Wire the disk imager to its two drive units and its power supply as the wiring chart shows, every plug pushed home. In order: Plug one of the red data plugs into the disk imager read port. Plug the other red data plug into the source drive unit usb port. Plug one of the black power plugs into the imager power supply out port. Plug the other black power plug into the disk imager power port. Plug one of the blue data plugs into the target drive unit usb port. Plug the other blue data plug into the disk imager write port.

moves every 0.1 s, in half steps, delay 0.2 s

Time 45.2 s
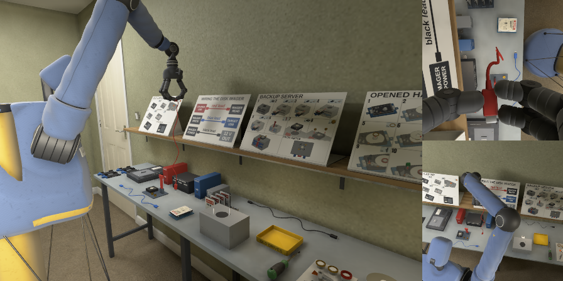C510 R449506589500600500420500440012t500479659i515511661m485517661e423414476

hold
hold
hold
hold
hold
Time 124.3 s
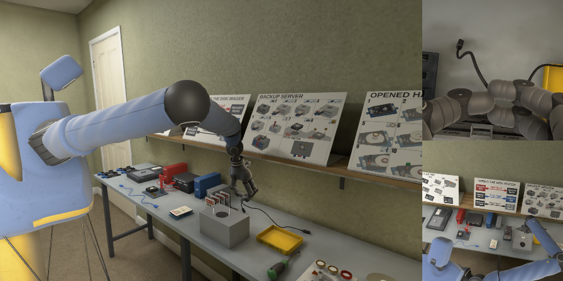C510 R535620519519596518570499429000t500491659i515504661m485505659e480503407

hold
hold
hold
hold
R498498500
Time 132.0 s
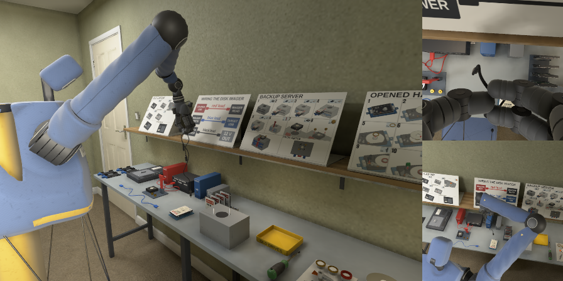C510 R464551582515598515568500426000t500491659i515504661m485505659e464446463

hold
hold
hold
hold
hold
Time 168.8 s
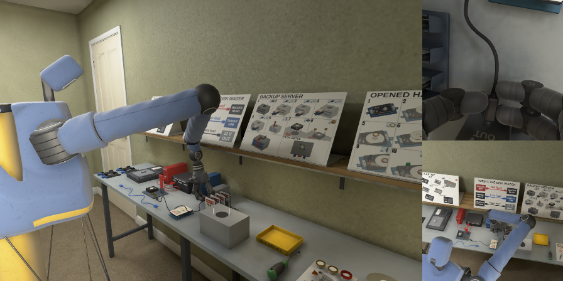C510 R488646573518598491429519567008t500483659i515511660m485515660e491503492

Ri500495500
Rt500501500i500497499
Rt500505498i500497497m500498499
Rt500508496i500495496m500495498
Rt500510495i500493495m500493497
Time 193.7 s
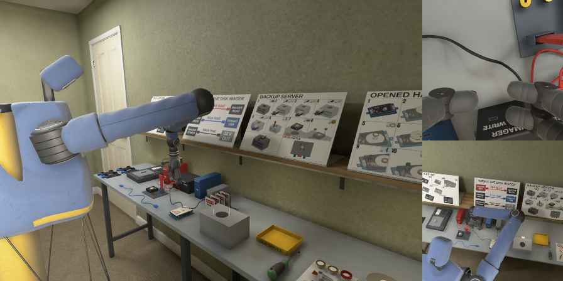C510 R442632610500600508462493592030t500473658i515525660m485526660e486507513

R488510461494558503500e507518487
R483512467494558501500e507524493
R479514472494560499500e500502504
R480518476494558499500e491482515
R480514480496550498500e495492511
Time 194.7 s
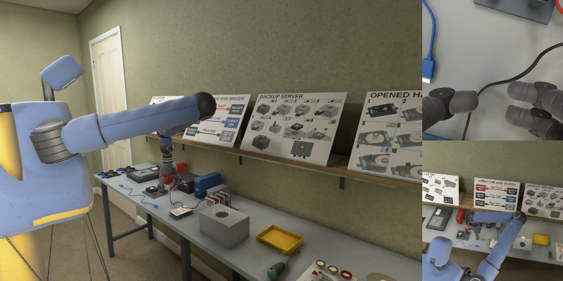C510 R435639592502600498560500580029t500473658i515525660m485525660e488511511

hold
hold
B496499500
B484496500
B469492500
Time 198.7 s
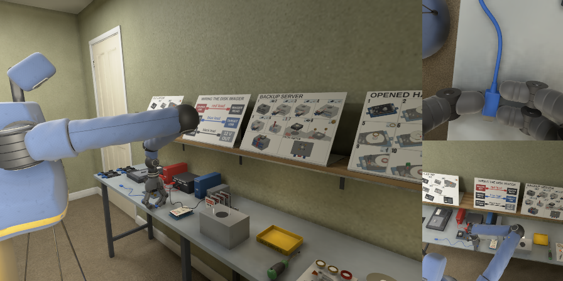C510 R417655574502600498565500576014t500480658i515516659m485515660e470522496

Rt500507497i500496499m500496498
Rt500507497i500495498m500495498
hold
Rt500506498i500494499
hold
R496500498
R496492498
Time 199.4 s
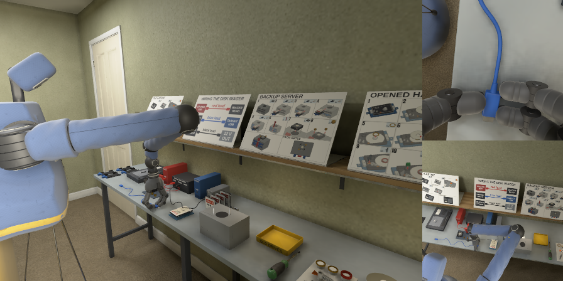C510 R417655574502600498565500576012t500481657i515516658m485515659e470522496

R498474496500498500500
R502452496500496500500t500507497i500493497m500494497
R503438494498494500500t500506498i500494498m500495498e499456484
R507432489498494500500t500505498i500495498e498448478
R515426487500494500500e501448464
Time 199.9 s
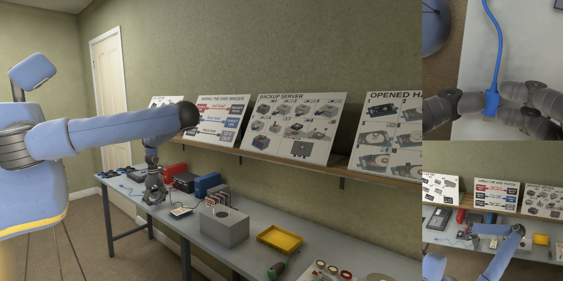C510 R418648573502600498563500577011t500481658i515516660m485515659e470519494

R520422482500494500500t500506497i500494497e500448458
R528418477498494500500t500507497m500494498e501446450
R536416473498496500500i500493497e501446442
R537416470498496500500e498446438
R539416470498496500500i500493496m500494497e498450434
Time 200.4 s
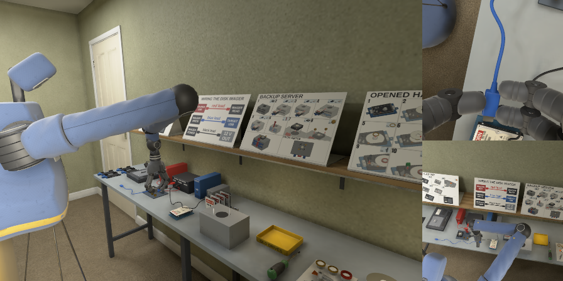C510 R424627568502600498559500581011t500481658i515516660m485514660e470503484

R539416470498496500500e494452436
R539416470498496500500e492452438
R538416472498496500500e490454441
R539416470498494500500e488456441
R539420468498494500500e487460441
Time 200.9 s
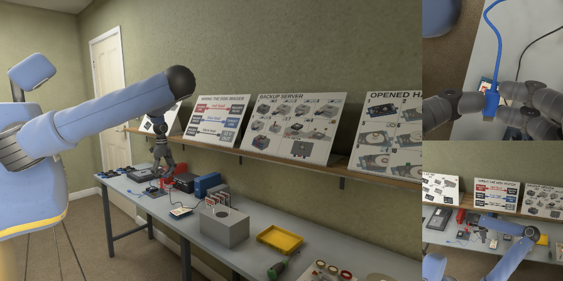C510 R436603560502600498556500583011t500481658i515515660m485514660e469488466

R543418468500494500500e485462443
R545420468500494500500e483464445
R549422467498492500500
R549428465498490500500e473454452
R549430465500490500500e454422454
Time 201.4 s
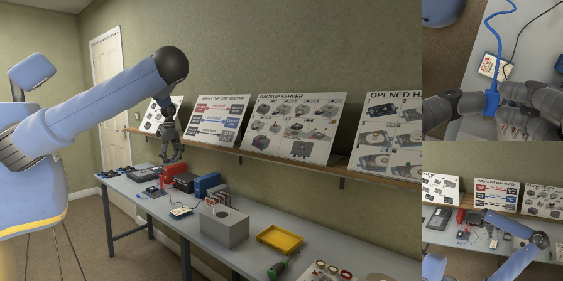C510 R449581551502600499550500586011t500481658i515515660m485514660e465476448

R551430465500490498500e436402460
R555430465500488498500e439414466
R556448477500482500500e466454477
R556484501502468500500e494492503
R547522528502460500500
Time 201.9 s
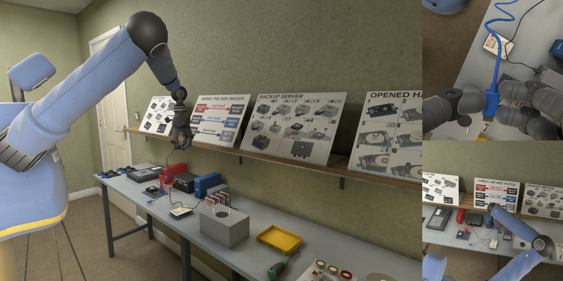C510 R464563541502600499540500592011t500481658i515515660m485514660e451455436

R521552550500462498500
R502568562502464496500
R494574563502466496500
R491576559502468498500
R491578557504466498500
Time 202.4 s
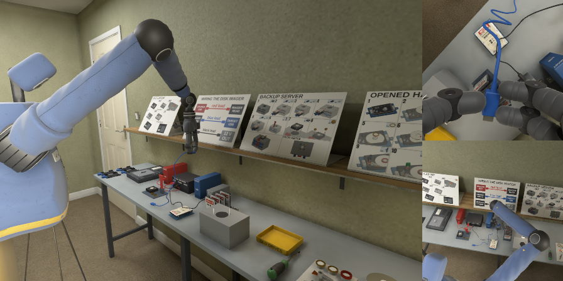C510 R473574552501600500506500600011t500481658i515515660m485514660e454458444

R491580555504466496500
R489582553504468496500
R487582551502468498500
R484584548502466498500e517546557
R482586544504466496500e515544555
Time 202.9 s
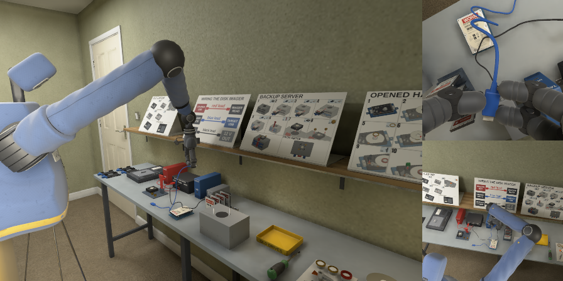C510 R471597566503600502475499597011t500481658i515515660m485514660e460469461

R482586540504468496500e515548553
R482588540502468496500e513552555
R482588540502468496500e511554555
R480586542502468496500e509554557
R484580540502470498500e507552554
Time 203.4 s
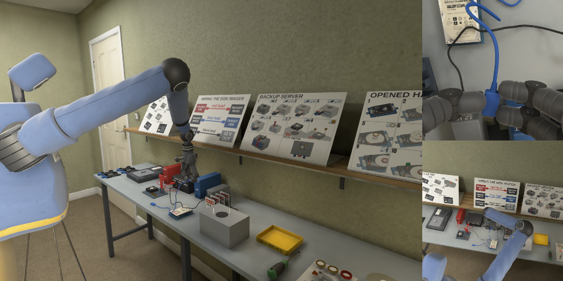C510 R468621578504600503445500583011t500481658i515515660m485514660e463480478

R489574537502474498500e510560545
R495562537502480498500e519576528
R499550534502486498500e514568525
R500538526502492498500
R500520518500494498500
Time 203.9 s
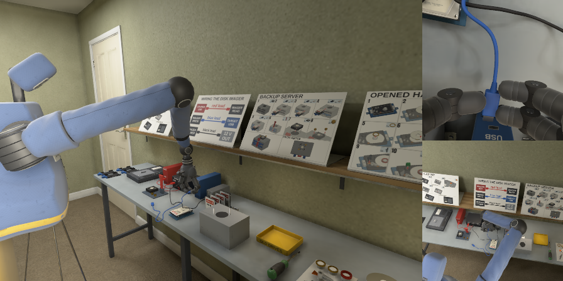C510 R466642589504600504426500568011t500481658i515515660m485514660e466496491

R499506508
hold
R498498500
Ri500492495
R500498504502502500500
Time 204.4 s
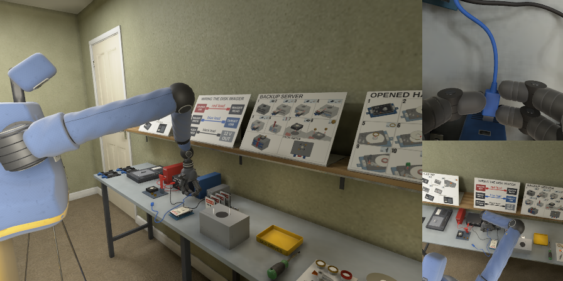C510 R466646592505600504424501565011t500481658i515515660m485514660e466501495

R507494511500502500500
R511492513498502500500
R511494511
R507498509
R507498507
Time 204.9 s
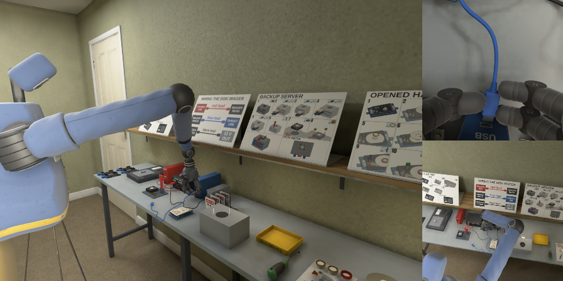C510 R468646594505600504425501566011t500481658i515515660m485514660e466502497

R505498506
R505496508
R505496508
R505498506
hold
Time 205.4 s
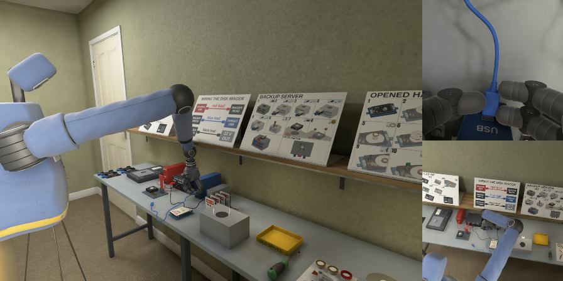C510 R470646595505600504425501566011t500481658i515515659m485514660e465502498

hold
hold
R507496509
R511496511t500509496i500491495m500493497
R509498511i500490495
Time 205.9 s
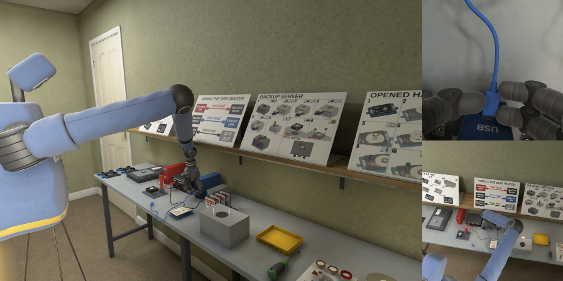C510 R470646595505600504425501566011t500481658i515515659m485514660e465503498

R507498509t500510495i500492497m500491496
hold
R507498509500502500500
hold
hold
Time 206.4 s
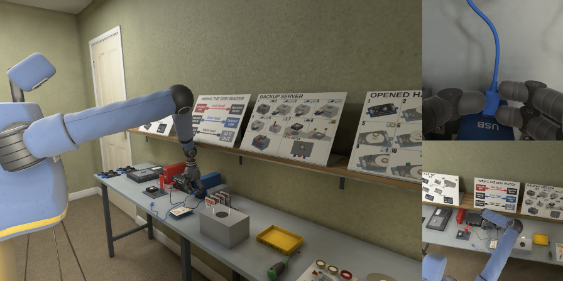C510 R471646596505600504424501565011t500481658i515515660m485514660e465503499

R505498506
R502498504t500508496i500494497m500494497
R500498504t500503499i500498499m500498499
Rt500499500i500501500m500501500
Rt500498500i500502500m500502500
Rt500497500i500504500m500504500
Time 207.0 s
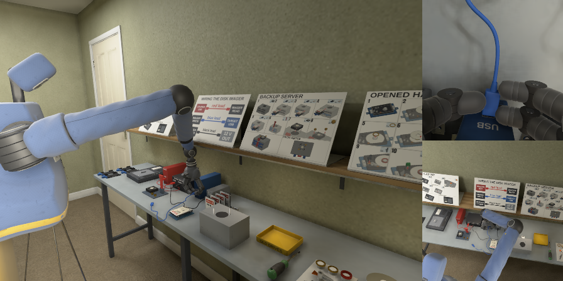C510 R471646596505600504425501566012t500481658i515516660m485514660e465503498

Rt500497500
Rt500497500m500504501
Rt500499500m500504501
Rm500505502
Rm500505502
R500496504m500506502
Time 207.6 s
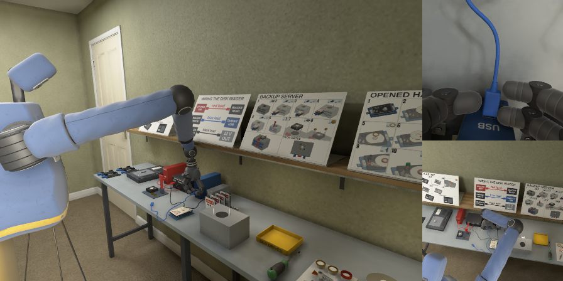C510 R471646596505600504425501566019t500477658i515520660m485516659e465503498

R496496500502504500500
R492498497502508500500t500505500i500496500m500503502
R492498497t500506500i500495500m500501501
Re498500504
Rt500499500i500495500
Ri500495500
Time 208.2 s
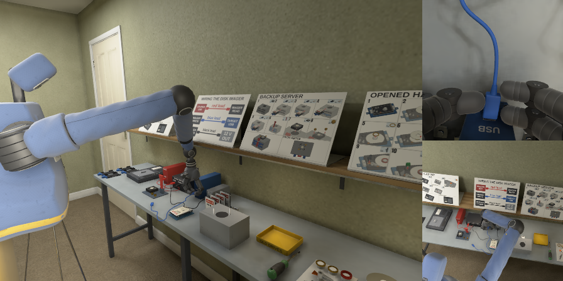C510 R470646595505600505427500569015t500481659i515516660m485520661e466503497

Ri500495500
Ri500495500
Ri500495500
Ri500495500
Ri500494500
